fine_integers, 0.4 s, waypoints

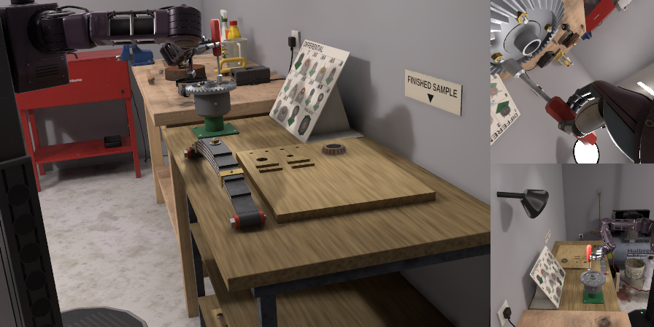R 598 -131 301, 96 -28 9, 28 96 -3, 22, tips 15 20 105, 21 55 106, 5 55 106, -8 36 47, -18 35 42. Base. Camera -660 -1612 514, 64 70 -31, 72 -69 -7
59783,-13058,30100,1915,14698,-2516,2245,1533,2022,10497,2120,5525,10564,544,5530,10551,-834,3640,4705,-1830,3472,4246,0,0,0

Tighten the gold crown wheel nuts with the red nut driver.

60769,-13816,30168,1911,14707,-2507,724,1509,4150,9886,1899,4503,10273,500,4498,10137,-842,3611,4681,-1806,3474,4237,7,18,3
